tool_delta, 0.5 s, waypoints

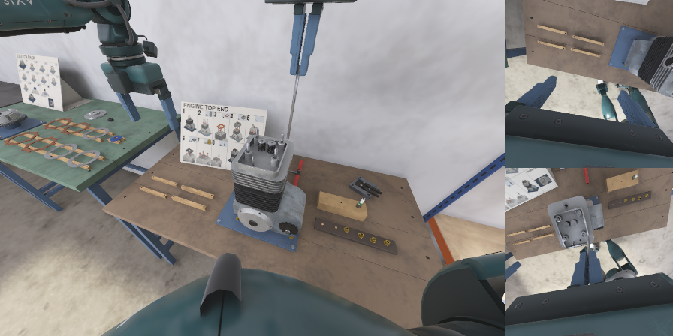R 76 64 312, 1 100 0, 94 -1 -35, 4. L -244 195 386, 0 100 0, 94 0 -34, 110. Base. Head -7 43. Camera 581, 0 68 73, 100 0 0

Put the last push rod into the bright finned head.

R468456569500500500496 L500500500 B500500500 E501500
